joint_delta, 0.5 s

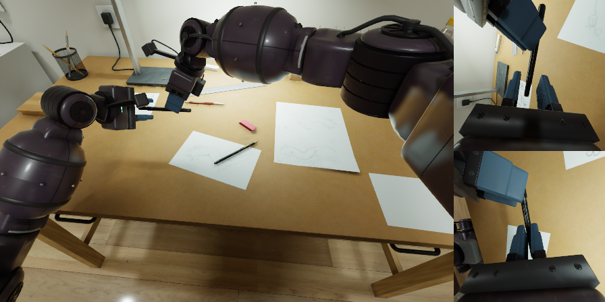R joints 115 21 -79 57 -69 66 -33, 748 184 115, -17 45 -88, 98 1 -18, 9. L joints 43 34 6 116 44 -68 102, 733 259 109, 74 -40 -54, -60 -1 -80, 31. Torso joints 107. Camera 306 7 446, 66 6 -75, 9 -100 0

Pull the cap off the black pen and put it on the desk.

R500500500499500500500491 L501500500500500499501469
